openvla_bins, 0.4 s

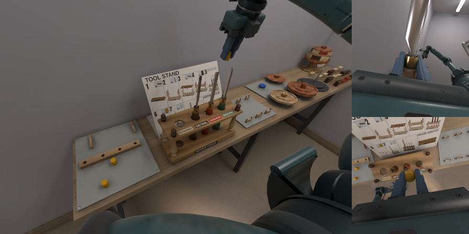R 171 -207 482, -13 56 82, 88 -32 36, 21. L -439 -20 49, 56 -75 36, 81 38 -45, 26. Base. Head -25 42. Camera 524, 0 -74 -67

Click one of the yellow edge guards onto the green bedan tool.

148 125 140 128 128 128 0 128 128 128 128 128 128 0 128 128 128 128 128
